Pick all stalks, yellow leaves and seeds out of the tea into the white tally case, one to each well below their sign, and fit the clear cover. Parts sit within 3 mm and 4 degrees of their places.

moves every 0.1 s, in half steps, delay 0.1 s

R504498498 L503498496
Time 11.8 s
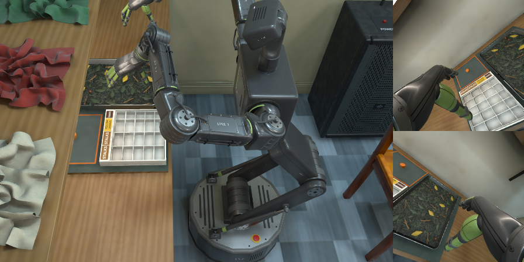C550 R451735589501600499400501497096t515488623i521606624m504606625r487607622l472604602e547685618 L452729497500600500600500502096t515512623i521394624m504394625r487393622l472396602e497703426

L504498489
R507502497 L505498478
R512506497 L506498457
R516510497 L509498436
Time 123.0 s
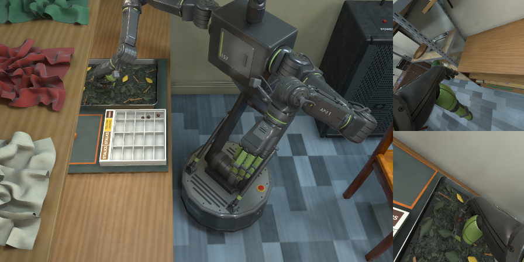C550 R418793548497600501400497508002t517533606i518558608m507543568r490541561l479540555e446718618 L544711406500600500573500569096t515512623i521394624m504394625r487393622l472396602e625705433

R589498409500470500500
R586500410500470500500
R578510416499472498500
R569516427499476498500
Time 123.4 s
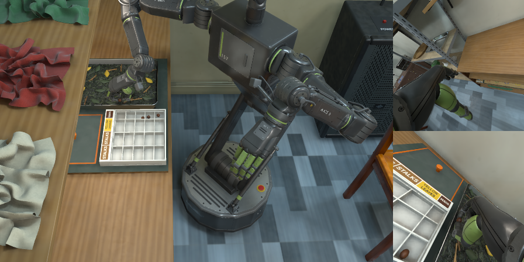C550 R437794528498600500401498486002t517533606i518558608m507543568r490541561l479540555e441719601 L544711406500600500573500569096t515512623i521394624m504394625r487393622l472396602e625705433

R551522449500484500500
R532522469500490500500
R514518487
R504510498
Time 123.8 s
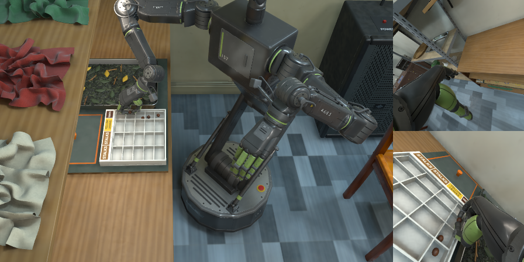C550 R445798520498600500403498477002t517533606i518558608m507543568r490541561l479540555e440722590 L544711405500600500573500569096t515512623i521394624m504394625r487393622l472396602e625705433

R501506502
R501504502
hold
R499498503
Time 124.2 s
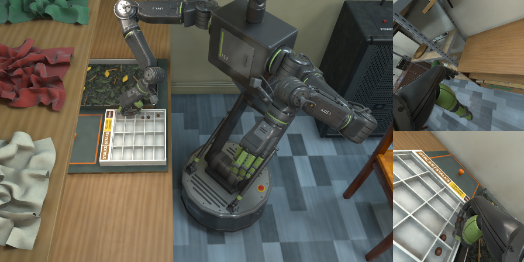C550 R445800520498600500403498477002t517533606i518558608m507543568r490541561l479540555e440723590 L544711405500600500573500569096t515512623i521394624m504394625r487393622l472396602e625705433

hold
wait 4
R500498504
hold
hold
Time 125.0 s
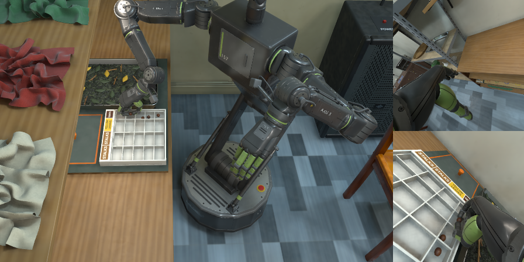C550 R445800520498600500403498477002t517533606i518558608m507543568r490541561l479540555e440723590 L544711406500600500573500569096t515512623i521394624m504394625r487393622l472396602e625705433

hold
Rt500501500i500498499
Rt501500500i500499500
Rt500498500i500502500
Rt500496500i500504500
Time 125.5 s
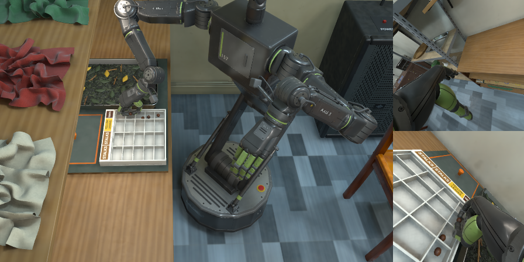C550 R445800520498600500403498477004t518533607i518559608m507543568r490541561l479540555e440723590 L544711405500600500573500569096t515512623i521394624m504394625r487393622l472396602e625705433

Rt499495501i499505499
Rt500497500i499505500m500500501r500500501l500500501
Rm500500503r500500502l500500502
Rt500501499i500501500m500500504r500499503
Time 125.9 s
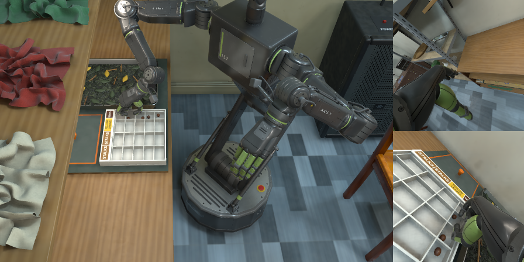C550 R445800520498600500403498477011t517528607i517565608m507543570r490541562l479540556e440723590 L544711406500600500573500569096t515512623i521394624m504394625r487393622l472396602e625705433

Rm500500504r500499503l500500502
Rr500500502
Rr500500502l500500501
Rl500499501
R501496502m500500501
R501492502
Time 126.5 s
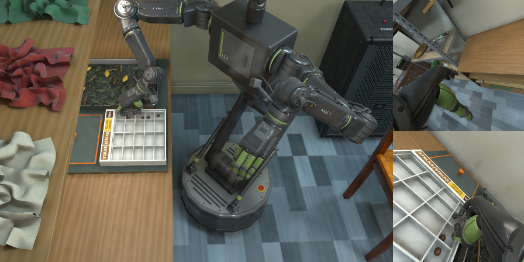C550 R445800520498600500403498477010t517529606i518565608m507543574r490540566l478540558e440723590 L544711406500600500573500569096t515512623i521394624m504394625r487393622l472396602e625705433

R499488503l501500501e498486501
R499484503
R501478502
R502470504
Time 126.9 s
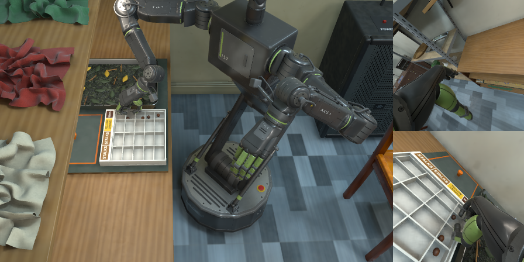C550 R445797520498600500403498477010t517529606i518565608m507543574r490540566l479539559e440720591 L544711405500600500573500569096t515512623i521394624m504394625r487393622l472396602e625705433

R501466502
R501466502
R501474502
R501486502
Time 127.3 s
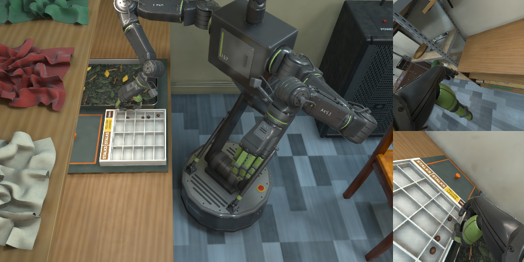C550 R445790520498600500403498477010t517529606i518565608m507543574r490540566l479539559e440717592 L544711406500600500573500569096t515512623i521394624m504394625r487393622l472396602e625705433

hold
hold
hold
Rt504501501i499503502m500500501
Rt525514502i499517509m499499515r500499505l500499501
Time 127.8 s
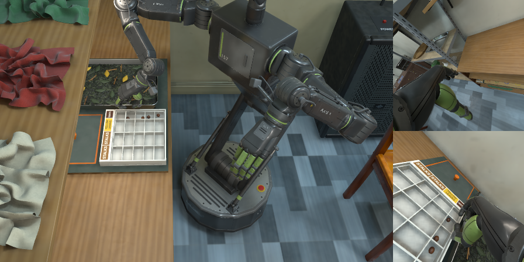C550 R445789520498600500403498477010t518529606i517566608m507543574r490540566l479539559e440717592 L544711405500600500573500569096t515512623i521394624m504394625r487393622l472396602e625705433

Rt542531496i500550506m497529545r498509535l499500516
Rt542548482i506564493m497581544r493552553l492520540
Rt521554470i508551485m499601513r492596529l482563537
Rt496547469i508525486m501575485r495587499l481577511
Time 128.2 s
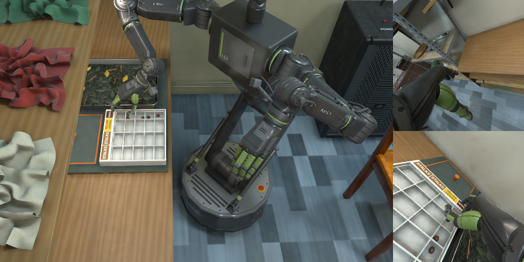C550 R445789520498600500403498477033t568576593i521631608m503617625r483591621l472562602e440717592 L544711406500600500573500569096t515512623i521394624m504394625r487393622l472396602e625705433

Rt488528481i505509492r499548482l486557487
Rt494510492i503502498m500506495r501513491l496522486
Rt496498505i502494506m500480511r501493505l498504496
Rt494489513i503487512m500424514r503451517l503478512
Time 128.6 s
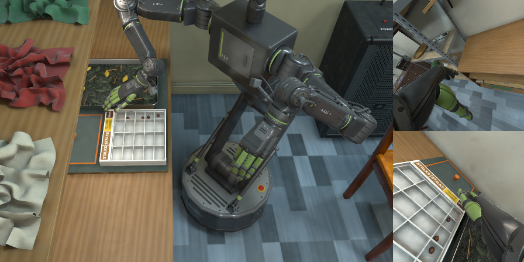C550 R445789520498600500403498477023t558602575i527638603m504642612r483636606l458617590e440717592 L544711406500600500573500569096t515512623i521394624m504394625r487393622l472396602e625705433

Rt486482517i502476517m501398476r506408493l514436507
Rt479481514i502481512m501424442r506415452l519424474
Rt482486508m501470446r505455439l513448456
Rt489494503i500493503l507484463
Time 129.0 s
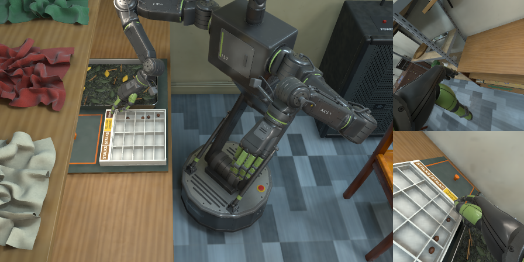C550 R445789520498600500403498477000t537582594i529615619m505540571r490537572l476537573e440717592 L544711406500600500573500569096t515512623i521394624m504394625r487393622l472396602e625705433

Rt496498500m500500493r500501488l503500483
Rt499498500r500500497l501501493
R495498509l501501496
R486498522
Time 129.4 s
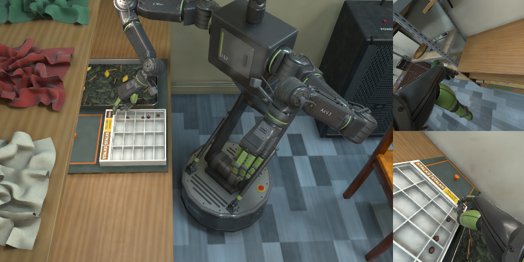C550 R444789521498600500403498477000t533578594i529610621m505540564r490537559l478538555e440717593 L544711405500600500573500569096t515512623i521394624m504394625r487393622l472396602e625705433

R471498542498498501500
R456498565
R441498586499500503500
R432498594
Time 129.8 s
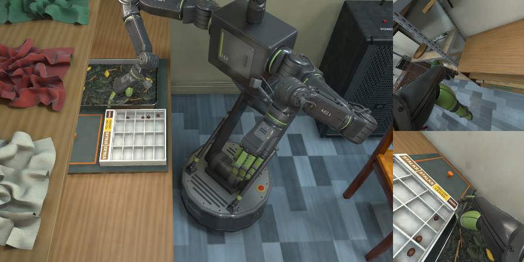C550 R435789533497600500403497477000t533578595i529610621m505540564r490537559l478538554e444717611 L544711406500600500573500569096t515512623i521394624m504394625r487393622l472396602e625705433

R427500602
R427500602499500503500
R427498602
R427498602
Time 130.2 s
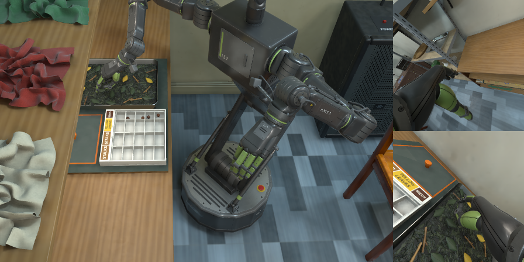C550 R416789558495600499403495477000t533578595i529610621m505540564r490537559l478538554e456719634 L544711406500600500573500569096t515512623i521394624m504394625r487393622l472396602e625705433

R427498603499500503500
R427498603
R431502597
R438506587499500503500e531506523
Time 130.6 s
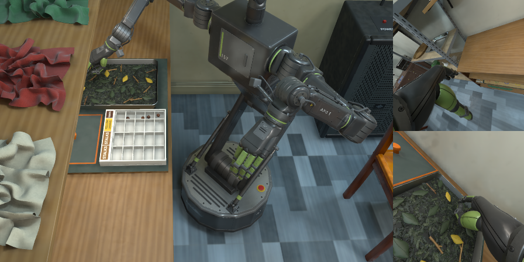C550 R400790579494600498403494476000t533578595i529610621m505540564r490537559l478538554e468719646 L544711406500600500573500569096t515512623i521394624m504394625r487393622l472396602e625705433

R451512570e519510513
R465512548
R481508525501500502500
R494504510
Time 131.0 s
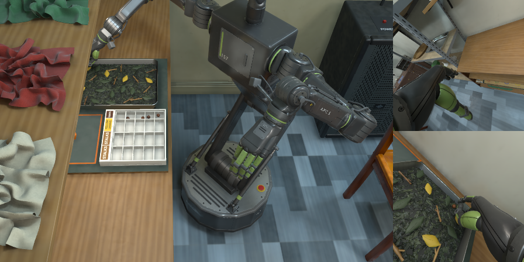C550 R393793588493600498403493476000t533578595i529610621m505540564r490537559l478538554e470720648 L544711406500600500573500569096t515512623i521394624m504394625r487393622l472396602e625705433

hold
hold
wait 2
R504498498
hold
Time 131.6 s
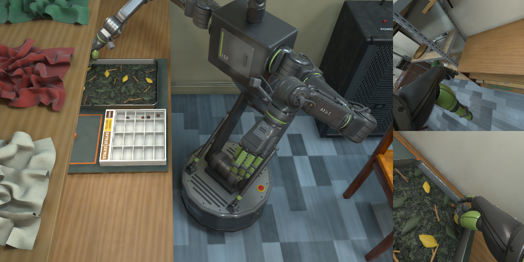C550 R393793588493600498403493476000t533578595i529610621m505540564r490537559l478538554e470720648 L544711406500600500573500569096t515512623i521394624m504394625r487393622l472396602e625705433

hold
hold
R503502496
R503508492
R504512489
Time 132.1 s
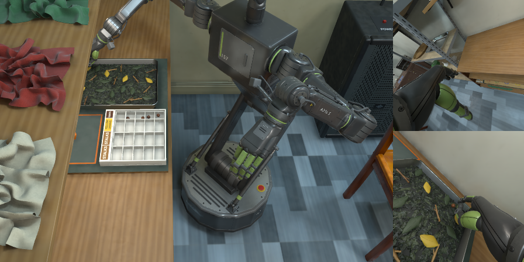C550 R394793587493600498403493476000t533578595i529610621m505540564r490537559l478538554e469720647 L544711406500600500573500569096t515512623i521394624m504394625r487393622l472396602e625705433

R502510490500502500500
R502506495
hold
hold
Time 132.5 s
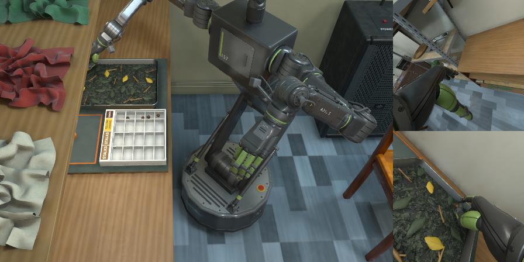C550 R394796586493600499403493477000t533578595i529610621m505540564r490537559l478538554e468720646 L544711406500600500573500569096t515512623i521394624m504394625r487393622l472396602e625705433

hold
R502500499
R502504499
R503508501
R501508502
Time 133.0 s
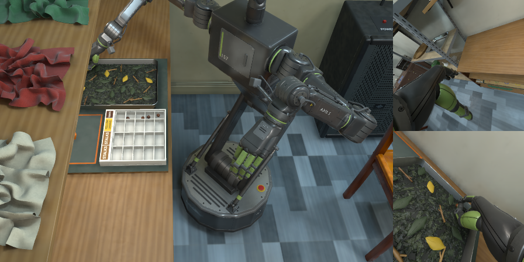C550 R394797585493600499403493477000t533578595i529610621m505540564r490537559l478538554e467720645 L544711406500600500573500569096t515512623i521394624m504394625r487393622l472396602e625705433

hold
hold
hold
R507492501
R511486504
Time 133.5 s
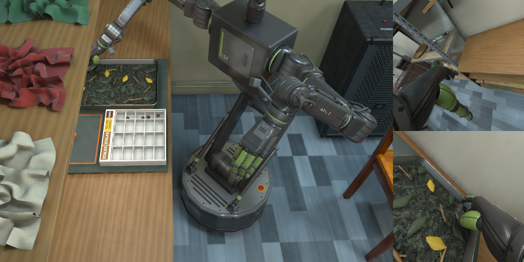C550 R394797586493600499403493477000t533578595i529610621m505540564r490537559l478538554e467720645 L544711406500600500573500569096t515512623i521394624m504394625r487393622l472396602e625705433

R511488504
R511494504
R511496504
R511496504
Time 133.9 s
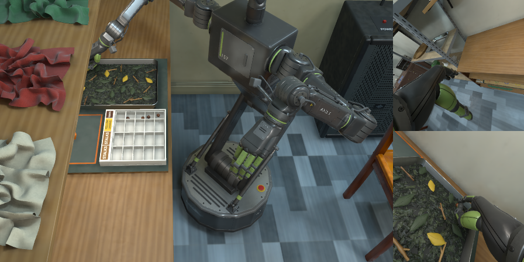C550 R396796586493600498403493477000t533578595i529610621m505540564r490537559l478538554e469720647 L544711406500600500573500569096t515512623i521394624m504394625r487393622l472396602e625705433

R511498504
R511498504
R511498504
R510498502
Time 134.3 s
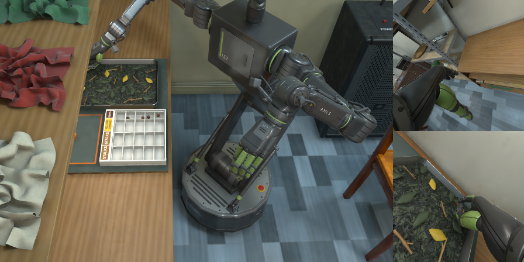C550 R398796587493600498403493477000t533578595i529610621m505540564r490537559l478538554e471720648 L544711406500600500573500569096t515512623i521394624m504394625r487393622l472396602e625705433

hold
R503498501
R503496501i500499501
R501492502
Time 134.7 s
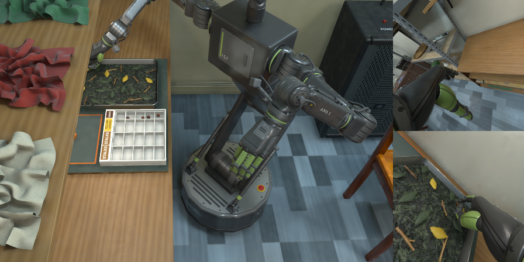C550 R399796587493600499403493477000t533578595i529610621m505540564r490537559l478538554e471720649 L544711406500600500573500569096t515512623i521394624m504394625r487393622l472396602e625705433

R501482506
R500474513
R497480521
R495492527i500500499
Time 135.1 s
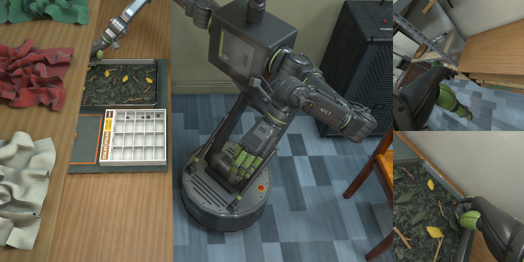C550 R398792591493600499403493477000t533578595i529609622m505540564r490537559l478538554e474720650 L544711406500600500573500569096t515512623i521394624m504394625r487393622l472396602e625705433

R497498517
hold
R501498502i500501500
hold
